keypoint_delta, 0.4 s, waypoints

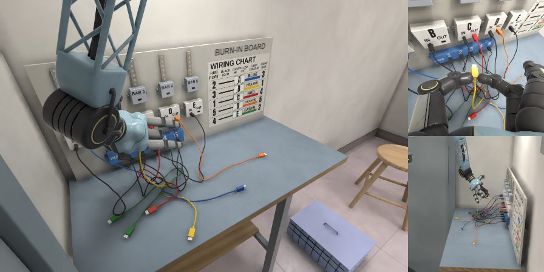R -194 319 516, 3 64 77, 99 -11 6, 7, tips 0 -18 158, 30 106 170, 0 13 160, -30 106 170. Camera 505, -2 51 86, 100 3 0

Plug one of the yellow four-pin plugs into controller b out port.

R466505558444500482426503494t500516490i500498501m500477485r500498501
